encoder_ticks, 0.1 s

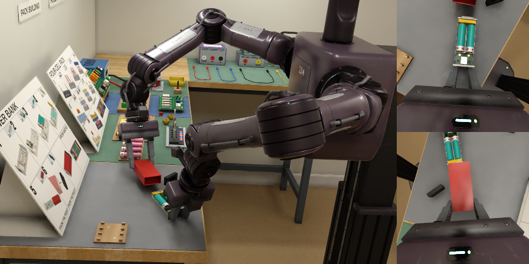R joints 104 35 -122 86 -52 33 -144, 521 -124 52, -14 39 -91, 94 34 0, 48. L joints 102 51 -124 123 -40 -8 -90, 416 96 18, 18 -38 -91, -91 -42 0, 24. Torso joints 748. Base. Camera 479 1108 639, -9 -93 -36, -100 6 7
3233,2450,657,3031,1461,2428,415,48,3206,2626,639,3450,1593,1958,1027,24,748,0,0,2048

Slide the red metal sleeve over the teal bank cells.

3217,2425,638,3007,1467,2446,365,38,3206,2626,639,3449,1593,1958,1027,24,748,0,0,2048
